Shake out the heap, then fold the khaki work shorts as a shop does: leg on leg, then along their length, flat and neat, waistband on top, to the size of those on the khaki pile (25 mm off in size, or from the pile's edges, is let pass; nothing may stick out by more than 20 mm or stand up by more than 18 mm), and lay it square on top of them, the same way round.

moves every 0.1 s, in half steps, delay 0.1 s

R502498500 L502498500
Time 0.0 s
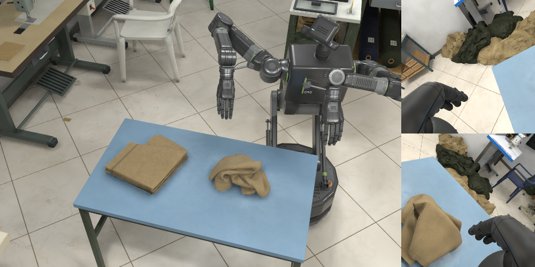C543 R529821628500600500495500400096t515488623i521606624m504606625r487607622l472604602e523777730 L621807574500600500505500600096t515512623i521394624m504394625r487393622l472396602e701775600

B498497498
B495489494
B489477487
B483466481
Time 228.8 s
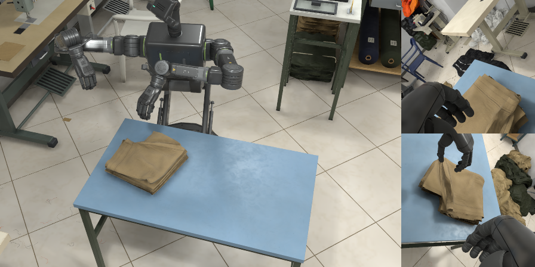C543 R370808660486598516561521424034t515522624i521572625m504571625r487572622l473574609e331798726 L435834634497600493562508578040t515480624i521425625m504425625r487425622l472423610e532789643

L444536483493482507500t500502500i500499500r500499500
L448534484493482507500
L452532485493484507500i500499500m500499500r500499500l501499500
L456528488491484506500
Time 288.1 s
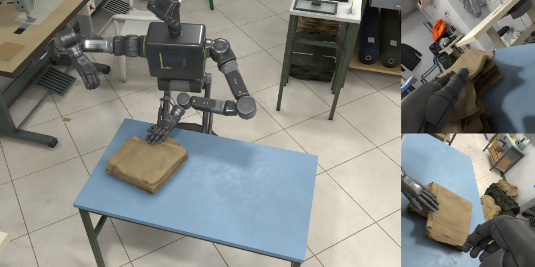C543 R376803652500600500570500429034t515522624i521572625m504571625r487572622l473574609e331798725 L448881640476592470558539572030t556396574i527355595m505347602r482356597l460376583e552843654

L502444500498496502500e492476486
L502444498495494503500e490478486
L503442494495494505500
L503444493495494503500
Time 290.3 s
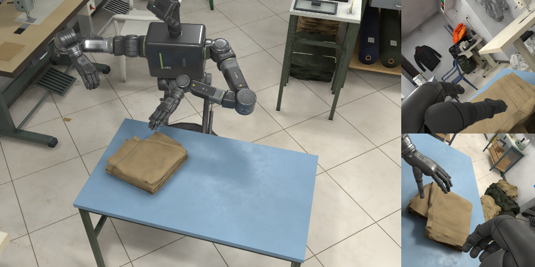C543 R376803652500600500570500429034t515522624i521572625m504571625r487572622l473574609e331798725 L450851634475589461548546575069t564467618i522385620m504381623r486374613l465384593e549829648

Lt481520497r501511504l503506504
Lt493509497m500503500
L502502502t493503499i500502501m500503500r500504501l501503502
L502508502t495500500l501502502
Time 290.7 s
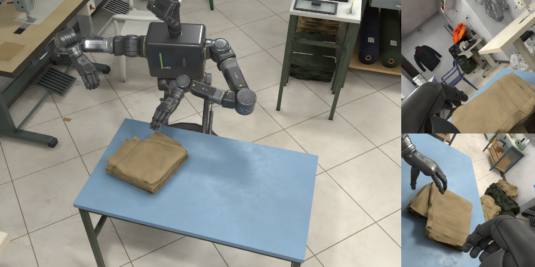C543 R376803652500600500570500429034t515522624i521572625m504571625r487572622l473574609e331798725 L450851634475589461548546575096t520510624i521394624m504394625r487392621l471396602e549829648

L500514502t497496501i500504501m500501500r500506500l501503502
L500518502i500504501m500504500
L499522504t500493500i500504500m500506500r500505500l500501501
L501526504498500502500t500495500i500500499r500505500l500503502
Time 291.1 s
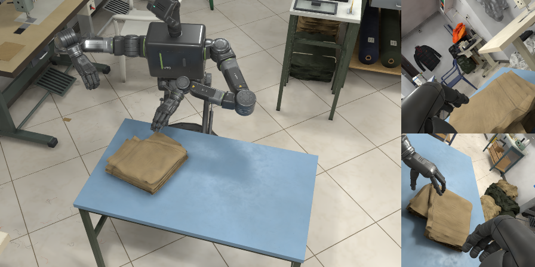C543 R376803652500600500570500429034t515522624i521572625m504571625r487572622l473574609e331798725 L449854634475589461548546575095t515508624i521401626m504396625r487398621l472399604e549831648

L501528504t500494500i500503498m500506500r500506500
L502530502t500495500i500503498m500506500r500505500l500503502
L500530502t500494500i500504498m500506500r500506500l500505502e497514504
L500530502t500495500i500501499m500506500r500506500e497512504
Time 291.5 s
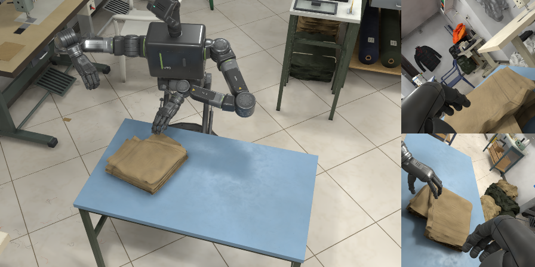C543 R376803652500600500570500429034t515522624i521572625m504571625r487572622l473574609e331798725 L449860635474588460547547574081t515501624i521407626m504404625r487404621l473403606e549835650

L500530502t500497500m500501500e497514506
L500528502t500491500i500505500m500502500l500502501e499516508
L500526500t500499500i500503500m500502500l500502501
L500524500i500502500
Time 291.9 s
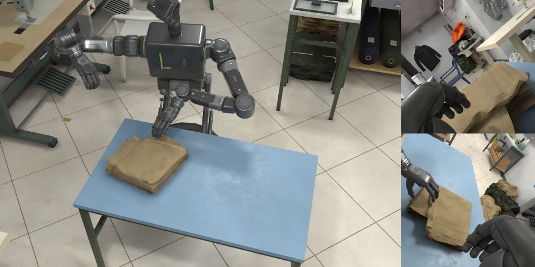C543 R376803652500600500570500429034t515522624i521572625m504571625r487572622l473574609e331798724 L449866635475588460547547574072t515495624i521409625m504408625r487410621l472407608e549838651

L500522500
L502522500
L502524498t501505500
hold
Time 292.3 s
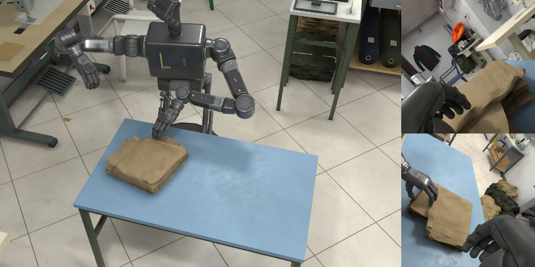C543 R376803653499600500570500429034t515522624i521572625m504571625r487572622l473574609e331798725 L448869635474588460547547574065t514491624i521411625m504411625r487410621l472409608e550840652

L501520494t502509501
Lt502511501
Lt503513501
Lt503514500
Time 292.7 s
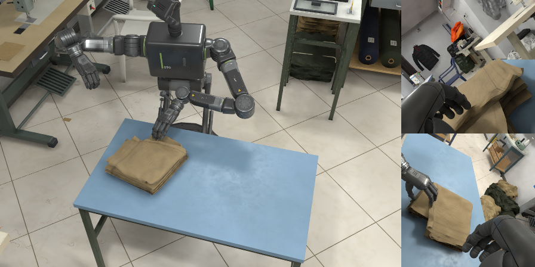C543 R376803653500600500570500429034t515522624i521572625m504571625r487572622l473574609e331798725 L448869636475588461548547574063t513489624i521411625m504411625r487410621l472409608e549840652

Lt504515500
L503520494t504516499
L503516496t504517499
L503512496t504517498
L502508498t504518498
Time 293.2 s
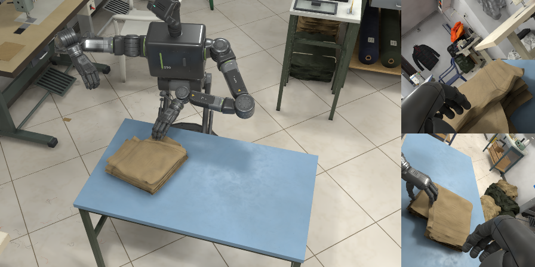C543 R376803653500600500570500429034t515522624i521572625m504571625r487572622l473574609e331798725 L448869635475588461548547574065t514491625i521411625m504411625r487410621l472409608e549840651

L502506500t504518498
L502506502t504518498
Lt503517498
L499508504
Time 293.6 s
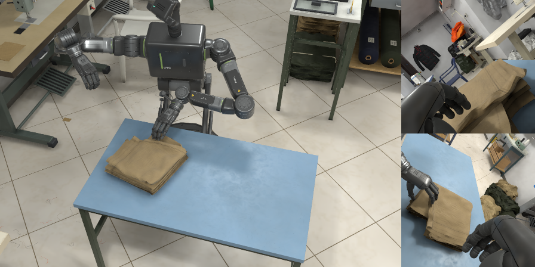C543 R376803652500600500570500429034t515522624i521572625m504571625r487572622l473574609e331798724 L448868634475588460547547574069t515495625i521411625m504411625r487410621l472409608e549839651

L497508506
L495508505
L493510505
L493510505t505513497
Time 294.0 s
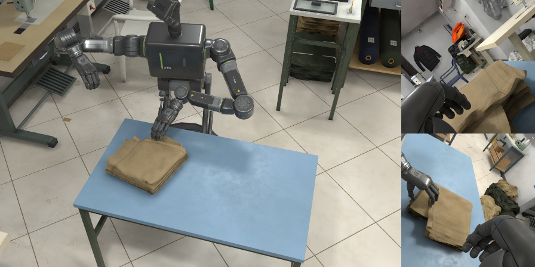C543 R376803652500600500570500429034t515522624i521572625m504571625r487572622l473574609e331798724 L447868634475588460547547574072t513497625i521411625m504411625r487410621l472409608e548840651

L491510504t506511497e486504497
R502498500 L489510504t507510498e484504497
L489508504t509508499
L489508504t511504499
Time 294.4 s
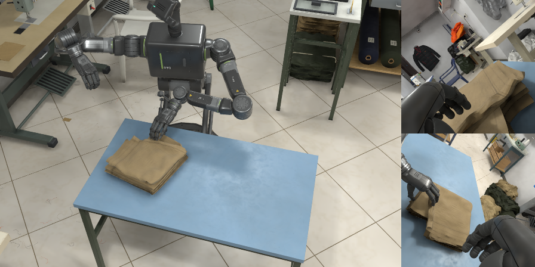C543 R376803652500600500570500429034t515522624i521572625m504571625r487572622l473574609e331798724 L445868634475588460548547574075t510501623i521411625m504411625r487410621l472409608e546839650

L489508502500498502500t512502499
L489508502t513502499
L491508502t511502500
Lt510501500
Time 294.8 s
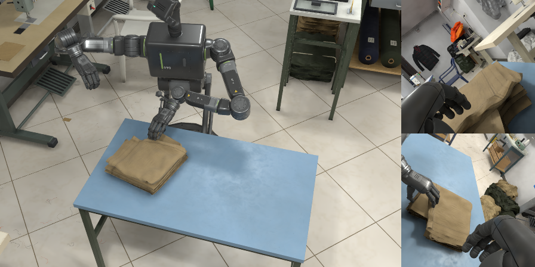C543 R376803652500600500570500429034t515522624i521572625m504571625r487572622l473574609e331798724 L444868634476588460548547574075t514501621i521411625m504411625r487410621l472409608e544840650

Lt509500501
Lt509500501
Lt508500501
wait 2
L498506500t506501500
L494506497t506500500
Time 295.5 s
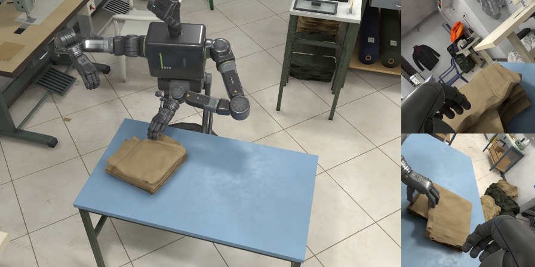C543 R376803652500600500570500429034t515522624i521572625m504571625r487572622l473574609e331798724 L443868635476588460548547575073t517498622i521411625m504411625r487410621l472409608e543840650

L493504497t505500501
L493504497t505499501
L495502495t504499501
L495504495t503498500
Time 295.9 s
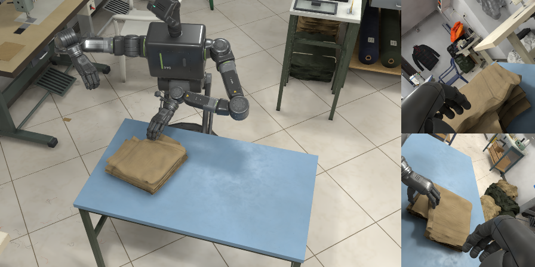C543 R376803652500600500570500429034t515522624i521572625m504571625r487572622l473574609e331798724 L442868634475588460548547575072t518497623i521411625m504411625r487410621l472409608e542840649

Lt502498500
hold
Lt501499500
Lt500499501
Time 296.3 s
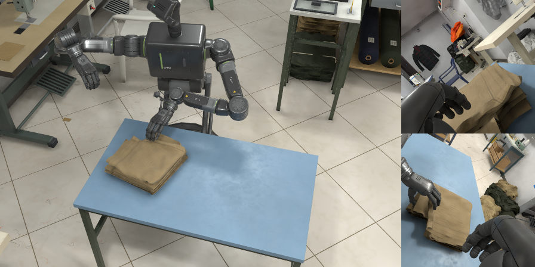C543 R376803652500600500570500429034t515522624i521572625m504571625r487572622l473574609e331798724 L441868633475588460547547575069t519494623i521411625m504411625r487410621l472409608e542840649

Lt499499501
hold
Lt498499500
Lt498499500
L502496500
L504486503t498500500
L507476505
L510470512t499502500e501482494
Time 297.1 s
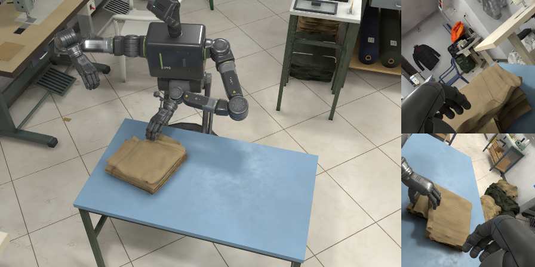C543 R376803652500600500570500429034t515522624i521572625m504571625r487572622l473574609e331798724 L441868634475588460547547575067t516493624i521411625m504411625r487410621l472409608e542840649

L511468516
L515466519
L517464515t500503500i500498500m500498500r500498500l500498499
L519462510504502499500
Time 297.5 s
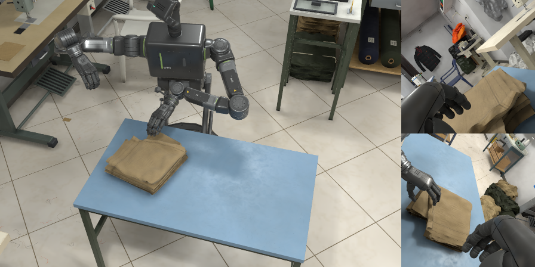C543 R376803652500600500570500429034t515522624i521572625m504571625r487572622l473574609e331798724 L443862636475588460547547574069t515495624i521411625m504411625r487410621l472409608e542837648

L520458504507504495500t500504500i500496500m500496500r500496500l500497499
L523456498507504493500t500504500i500496500m500496500r500496500l499495498
L525454497509506494500t500504500e523452494
L527452495509506494500t500506500i500495500m500495500r500495500l500494498e529448495
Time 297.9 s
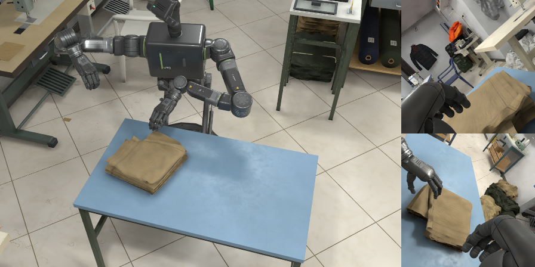C543 R376803652500600500570500429034t515522624i521572625m504571625r487572622l473574609e331798724 L447854637476590464550543575077t515498624i521407625m504407625r487407621l473407608e545832647

L532450494512506492500t500504500i500497500m500497500r500497500l500496498
L534452494512506492500t500506500i500494500m500494500r500494500l500493497
L536450493512506492500t500502500i500498500m500497500r500497500l500497499
L536450491510506492500t500507500i500495500m500493501r500493500l500494497
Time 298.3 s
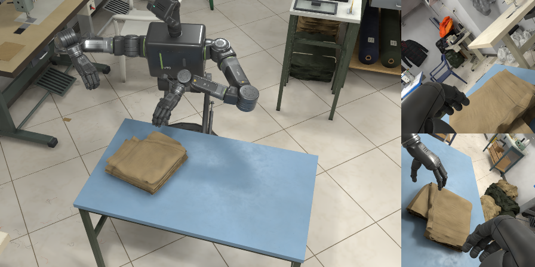C543 R376803652500600500570500429034t515522624i521572625m504571625r487572622l473574609e331798724 L453845636480594471555535576087t515504624i521402625m504402625r487402621l472402606e552822647

L536452491510506492500t500503500m500497500r500497500l500498499
L536454491512506492500t500505499i500495499m500494500r500494500l500496498
L535456488512508492500i500497499
L535456486512508492500
